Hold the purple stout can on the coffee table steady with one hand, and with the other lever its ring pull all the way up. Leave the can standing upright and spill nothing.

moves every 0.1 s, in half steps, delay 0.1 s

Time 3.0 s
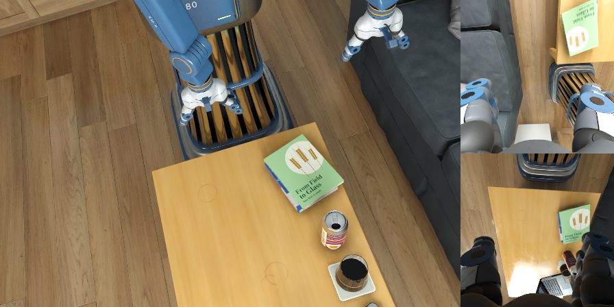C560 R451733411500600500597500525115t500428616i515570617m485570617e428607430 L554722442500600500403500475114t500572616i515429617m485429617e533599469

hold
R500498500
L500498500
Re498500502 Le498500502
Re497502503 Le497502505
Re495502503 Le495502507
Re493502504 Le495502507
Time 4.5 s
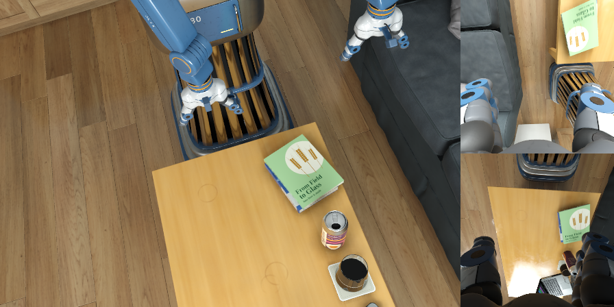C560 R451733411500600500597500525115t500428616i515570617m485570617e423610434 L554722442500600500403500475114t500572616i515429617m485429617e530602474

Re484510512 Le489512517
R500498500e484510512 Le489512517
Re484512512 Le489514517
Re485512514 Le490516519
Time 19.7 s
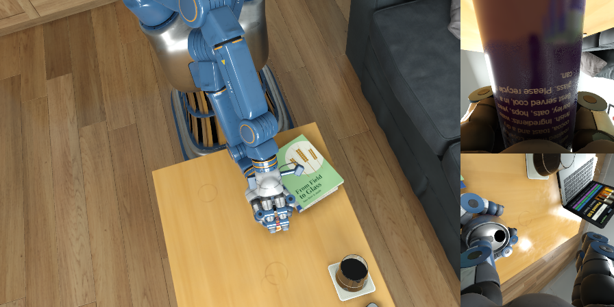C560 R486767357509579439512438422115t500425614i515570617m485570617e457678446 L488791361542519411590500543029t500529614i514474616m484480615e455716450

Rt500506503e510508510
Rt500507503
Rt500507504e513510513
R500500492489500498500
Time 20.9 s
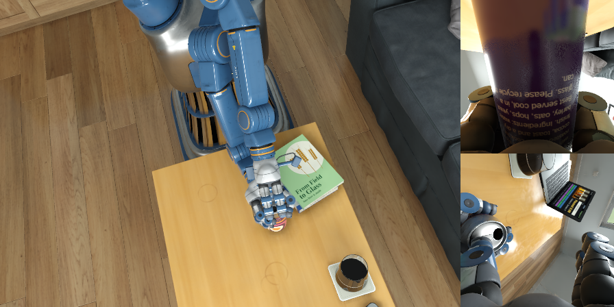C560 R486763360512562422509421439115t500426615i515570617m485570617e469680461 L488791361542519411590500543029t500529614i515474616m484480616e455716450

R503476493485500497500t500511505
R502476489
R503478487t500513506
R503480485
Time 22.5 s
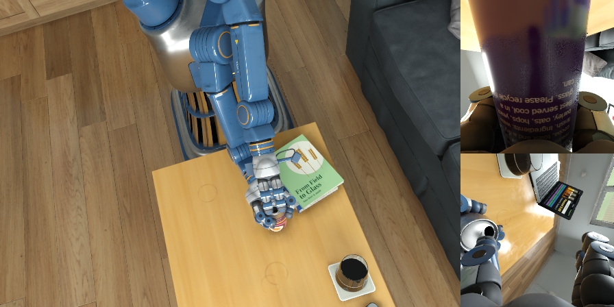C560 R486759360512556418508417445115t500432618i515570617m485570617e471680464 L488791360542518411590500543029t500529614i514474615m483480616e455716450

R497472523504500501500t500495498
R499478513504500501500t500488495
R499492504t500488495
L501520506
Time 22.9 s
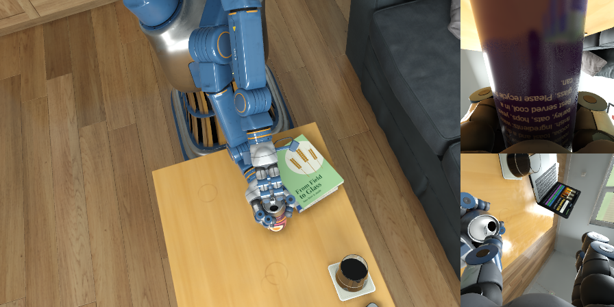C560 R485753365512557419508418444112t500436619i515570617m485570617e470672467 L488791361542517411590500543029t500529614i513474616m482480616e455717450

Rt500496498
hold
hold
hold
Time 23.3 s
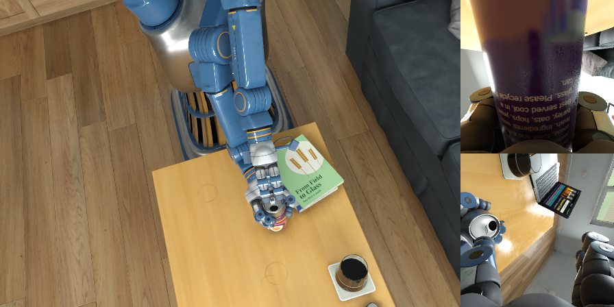C560 R485753365512557419508418443115t500429616i515570617m485570617e470672467 L488791361542517411590500543029t500529614i513474616m482480616e455717450

R501502496
hold
hold
R502516498496500499500
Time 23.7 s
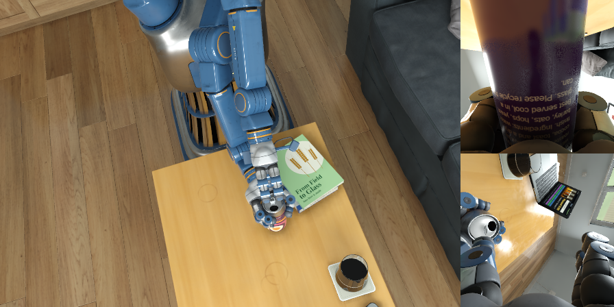C560 R485753364512557419508418443115t500428616i515570617m485570617e470672467 L488791361542517411590500543029t500529614i513474616m482480616e455717450

R502530498494500499500
R502532500
R502526500
R500522498
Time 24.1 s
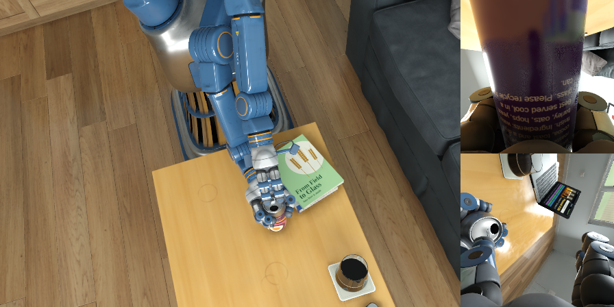C560 R486758364512555417508416446115t500428616i515570617m485570617e472678468 L488791361542517411590500543029t500529614i513474616m482480616e455717450

R499518496
R502510491
R501506487
R501502487498500498500
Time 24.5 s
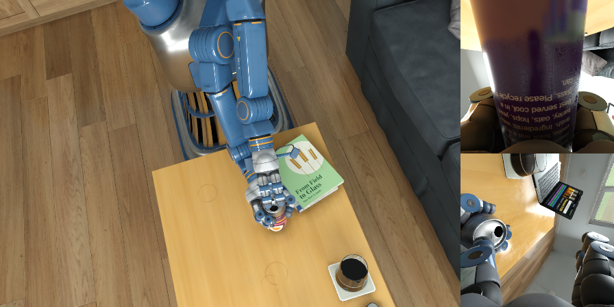C560 R486761363512555417508416446115t500428615i515570617m485570617e472682466 L488791361542517411590500543029t500529614i513474616m482480616e455717450

R503500487496500499500
R503498485t500502501e496504491
R502498481e493502485
R503496479t500505503
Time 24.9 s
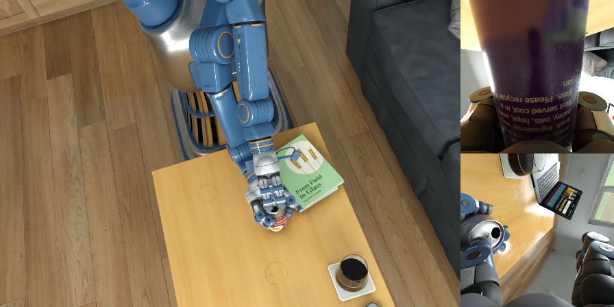C560 R486761362512554417508416446115t500425614i515570617m485570617e472682465 L488791361542518411590500543029t500529614i513474616m482480616e455717450

R503496479t500507504
R503496477t500509505
R503496477t500511506
R502496481t500513507
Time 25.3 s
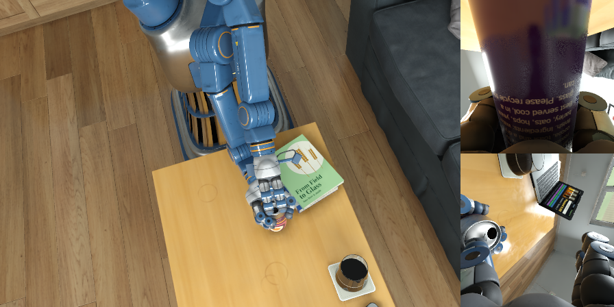C560 R486760359512556418508417445115t500422612i515570617m485570617e470681463 L488791360542518411590500543029t500529614i514475616m483480616e455717450

Rt500514507
Rt500514507
Rt500514507
Rt500514507
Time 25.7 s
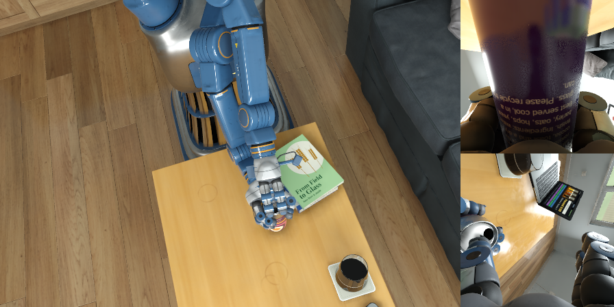C560 R487760358512556418508417445115t500424613i515570617m485570617e470682462 L488791360542519411590500543029t500529614i514475616m483480616e455716450

R501496485t500515507
R502496483t500514506
R500496490t500514506 L498524517
R498496500
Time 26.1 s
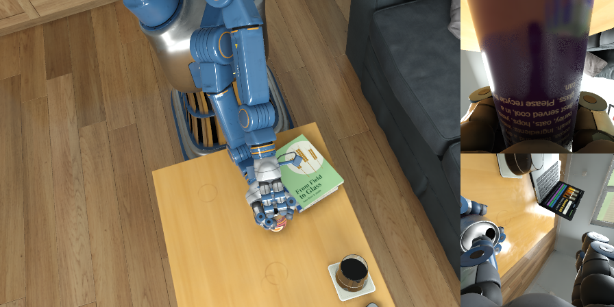C560 R487760358512556418508417444115t500427615i515570617m485570617e470682462 L488791360542519411590500543029t500529614i514475615m483480616e456717450

R498498509
R497498515
R497494515
R499492513500500500500t500507503
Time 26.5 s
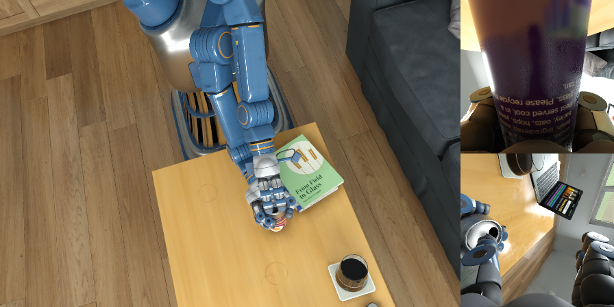C560 R486760362512554417508416446113t500435619i515570617m485570617e471680465 L488791361542518411590500543029t500529614i513475615m482480616e455717450

R498486511t500501500 L500522510
R500476508502500502500t500492497
R501474504504500501500t500489496
R500476500504500501500
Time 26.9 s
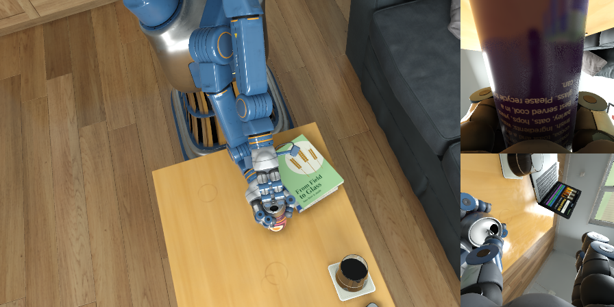C560 R486756364512556418508417445112t500436619i515570617m485570617e470675466 L488791361542517411590500543029t500529614i512475616m481480616e455717450

R498486500t500494497
R500496500502500500500
hold
L499520506
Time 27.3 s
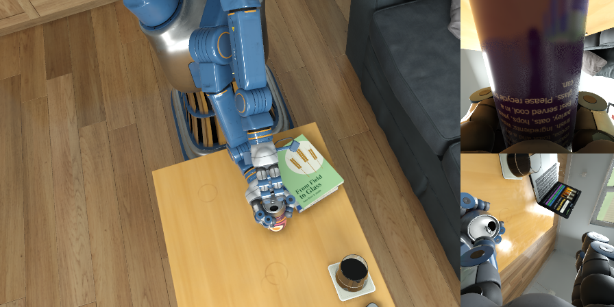C560 R486753364512557419508418443115t500429616i515570617m485570617e470672466 L488791361542517411590500543029t500529614i512475616m481480616e455717450

hold
R500494498505496505500 L502514508
R500484498512492508500 L502508508e509492494
R500474498517488511500 L499502506e512486491
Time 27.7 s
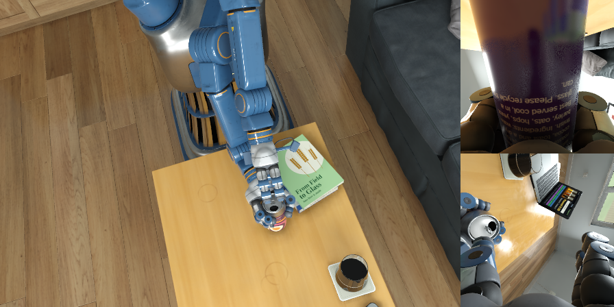C560 R486752364512560421511420441115t500428615i515570617m485570617e467668464 L488791361542517411590500543029t500529614i512474616m481480616e456716450

R500466500519486512500 L499494504e507482492
R497462503521486514500 L501484504
R493462504521486514500 L500474500
R487464505521486514500 L504476491
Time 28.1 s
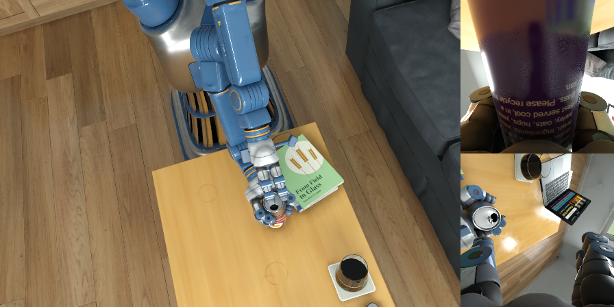C560 R485744364514572432525431432115t500428615i515570617m485570617e457656458 L488789362542519411590500543028t500529614i514475615m484480616e456711448

R483470508521488514500 L516482480500502500500
R482484510521488514500 L537488471500504500500
R480496511521486514500 L556488465500506500500
R485502507517488511500 L574492465500506500500
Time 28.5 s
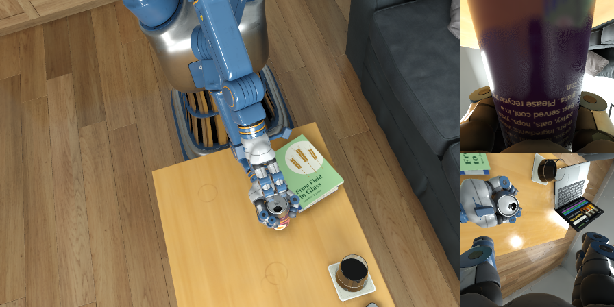C560 R482740366512583445537445425115t500428615i515570617m485570617e450651454 L492786358541519411591500541028t500529614i514475615m484480616e459711447

R491504506512492508500 L584496465502506500500i499507497m500512494
R497502505 L592500469502506502500
L590502474500506502500
R498500500 L580508482500504500500
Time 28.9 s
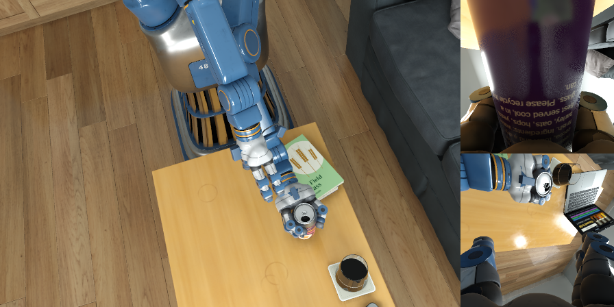C560 R480740367510588454545454423115t500428615i515570617m485570617e446650451 L510785350537519409593500537028t500529614i514475615m483480616e473715445

L566510492500504500500
L545512500500504500500
L526512506500504500500
L512516506
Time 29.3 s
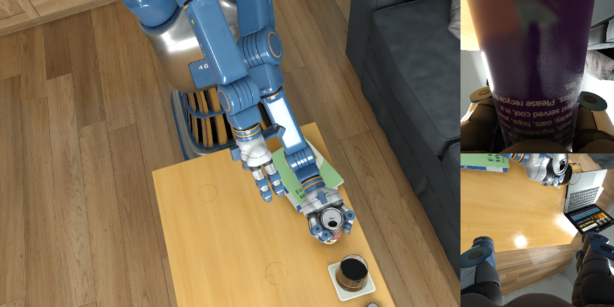C560 R480740367510588454545454423115t500428615i515570617m485570617e446650451 L525788347534519408594500534028t500529614i514475615m483480616e485721446

L502518502m499511495
L500516502
L498510500
hold
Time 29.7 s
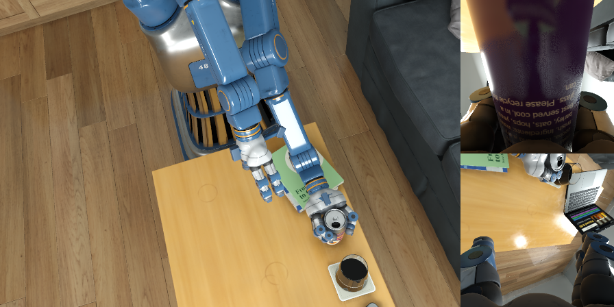C560 R480740367510588453545454423115t500428615i515570617m485570617e446650451 L526791348533519407594500533028t500529614i514475615m483480616e488725448

L500508502
hold
hold
hold
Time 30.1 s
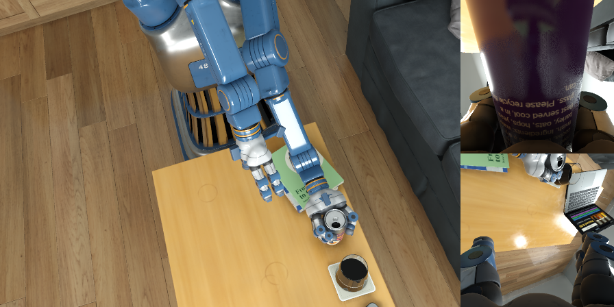C560 R479740367510588453545454423115t500428615i515570617m485570617e446650451 L526791348533519407594500533028t500529614i513475615m482480616e488726448

hold
hold
hold
L499508504498500498500t500493498i500504499m500506498
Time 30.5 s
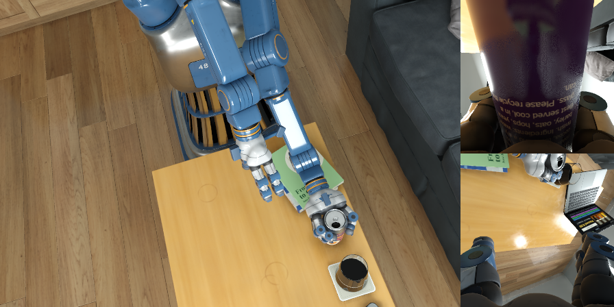C560 R479740367510588453545454423115t500428615i515570617m485570617e446650451 L526791348533519407594500533028t500529614i513475615m482480616e488726448

L499506506496500499500t500501500i500501500m500501500
L498504509494500499500i500499500m500499500
R500500500 L498504509491500498500t500501500i500498500m500499500
L498504509491500498500t500501499m500499499
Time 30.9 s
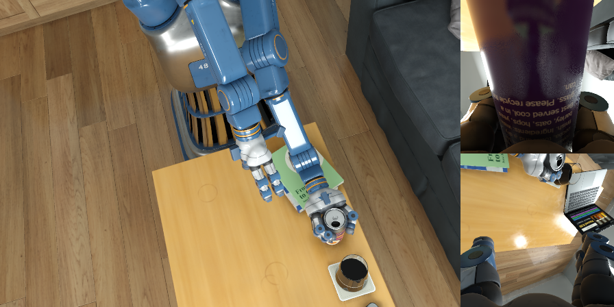C560 R479740367510588453545454423115t500428615i515570617m485570617e446651451 L526791348533517407594500533032t500531615i513474616m482478616e488726448

L500504508493498497500t500501499i500497499m500499499
L499504506t500509500i501490500m502486500
L499504504498500498500t500517501i502481501m503479501
L499502504t500525500i502475501m503470500
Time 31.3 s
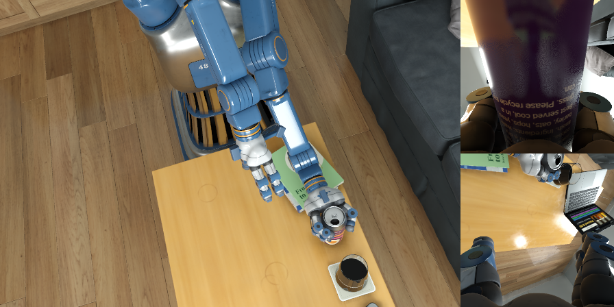C560 R479740367510588453545454423115t500428615i515570617m485570617e446650451 L525792350533512407594500534044t500536615i514468616m483471616e488729449

L498498502498500500500t500521500i501478501m502475500
Lt500517500i500481500m501479500
L498498502t500510500m500487500
Lt500505500
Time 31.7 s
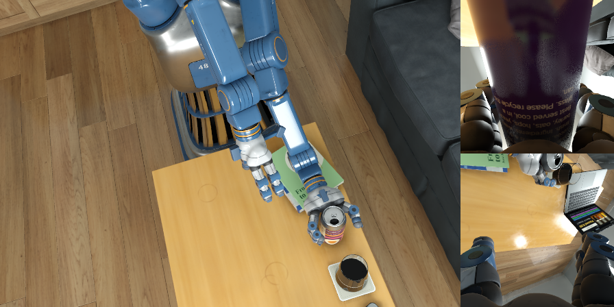C560 R479740367510588453545454423115t500428615i515570617m485570617e446650451 L525792350533511406594501534090t500558616i515446618m485446617e487729449

L499498504
L499498506
L497498507
L497498507
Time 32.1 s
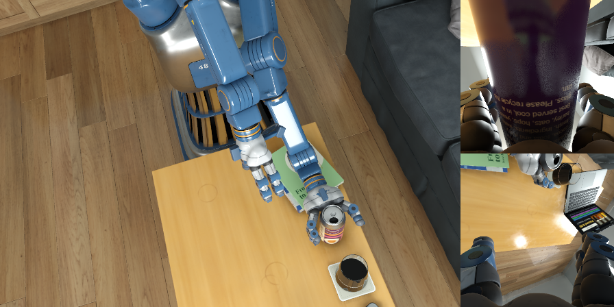C560 R479740367510588453545454423115t500428615i515570617m485570617e446650451 L525792351533511406594501534101t500563616i515439617m485439618e486727449

L496496509
L496490509502500500500
L496482511502500502500
L494472520504500501500
